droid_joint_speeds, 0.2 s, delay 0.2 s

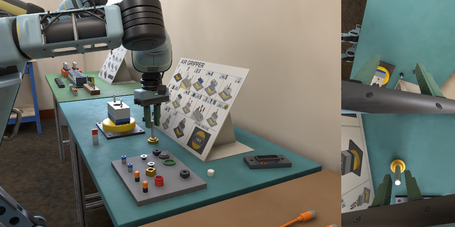R joints 123 24 -115 98 96 -68 147, 491 -103 71, 0 1 -100, -97 -23 0, 25. L joints 126 65 -77 106 -77 111 -36, 441 362 304, 0 0 -100, 99 17 0, 68. Torso joints 435. Base. Camera 135 -989 381, 42 87 -28, 90 -43 -1

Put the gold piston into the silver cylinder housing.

[0.00, 0.00, 0.00, -0.01, 0.00, 0.00, 0.00, 1.00, 0.00, 0.00, 0.00, 0.00, 0.00, 0.00, 0.00, 0.38, 0.000, 0.000, 0.000, 0.00]
